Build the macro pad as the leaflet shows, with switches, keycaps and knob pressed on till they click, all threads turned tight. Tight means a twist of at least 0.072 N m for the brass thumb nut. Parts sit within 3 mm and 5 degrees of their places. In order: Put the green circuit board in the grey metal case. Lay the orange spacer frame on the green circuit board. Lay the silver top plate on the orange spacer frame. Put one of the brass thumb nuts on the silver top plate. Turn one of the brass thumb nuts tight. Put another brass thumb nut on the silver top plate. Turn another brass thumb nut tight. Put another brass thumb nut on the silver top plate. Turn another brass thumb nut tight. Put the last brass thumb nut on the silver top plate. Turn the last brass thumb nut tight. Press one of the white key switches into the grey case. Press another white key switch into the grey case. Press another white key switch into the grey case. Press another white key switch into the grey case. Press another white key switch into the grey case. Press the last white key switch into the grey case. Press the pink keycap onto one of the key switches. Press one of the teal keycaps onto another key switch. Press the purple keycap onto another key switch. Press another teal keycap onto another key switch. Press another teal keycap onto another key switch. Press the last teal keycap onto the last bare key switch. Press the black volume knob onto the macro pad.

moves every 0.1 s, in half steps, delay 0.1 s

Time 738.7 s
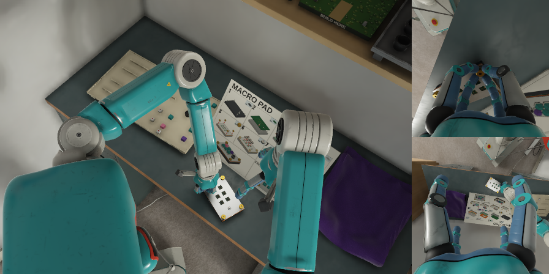C561 R539672316499600500475500597126t500427623i572500623m500572623r428500623e524650253 L510801366500600500428501569013t500513624i514500623m500487624r487500624e491690406

L498496499500380500500t500504500i504500500e482524517
L498496499501378498500t500502499i502500500
L498496499501378498500
L498498499500378500500
L500498500500386500500
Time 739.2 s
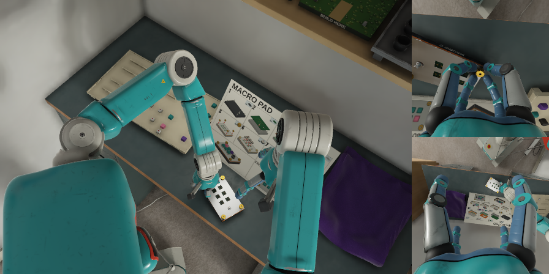C561 R539672316499600500475500597126t500427623i572500623m500572623r428500623e524650253 L510801366500600500405500470021t500517623i517500623m500483624r483500624e485697411

L500498500501428498500e492512506
L500498500501472498500m500500499
hold
L498496499
L498496499500492500500
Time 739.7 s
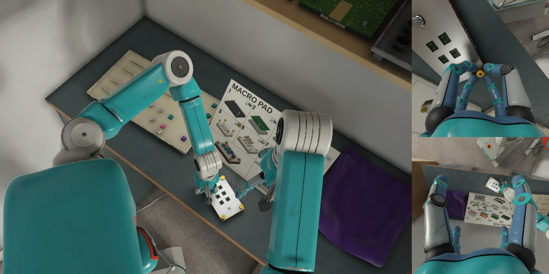C561 R539672316499600500475500597126t500427623i572500623m500572623r428500623e524650253 L510801366500600500435500424020t500517623i517500623m500483623r483500624e483700413

L498498499500450500500
L498498499500406500500
L497498501500384500500
L500498500501378498500e485522508
L500498500501378498500
